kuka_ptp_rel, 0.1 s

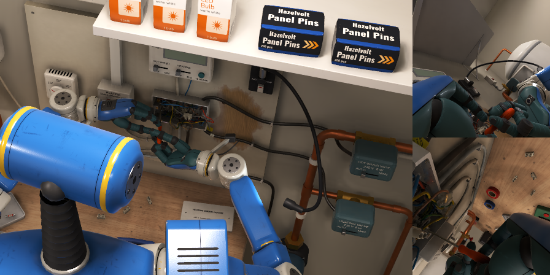R joints 21 38 -20 94 118 -48 115, 606 -87 294, 35 77 53, 9 54 -84, 0, tips 12 41 123, 17 49 124, 7 46 63. L joints 49 18 -26 62 125 -64 -87, 625 -80 298, 4 -83 -56, 9 56 -82, 12, tips 15 -28 124, 15 -66 125, 6 -44 74. Torso joints 752. Camera -590 -215 1515, 70 0 -71, 6 -100 6

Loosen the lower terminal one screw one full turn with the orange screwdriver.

R: PTP_REL {A1 0.10, A2 -0.03, A3 -0.02, A4 -0.10, A5 0.00, A6 -0.02, A7 0.02}
L: PTP_REL {A1 -0.09, A2 -0.22, A3 -0.12, A4 0.17, A5 -0.33, A6 0.49, A7 -0.09}
L: GRIP(11.8)
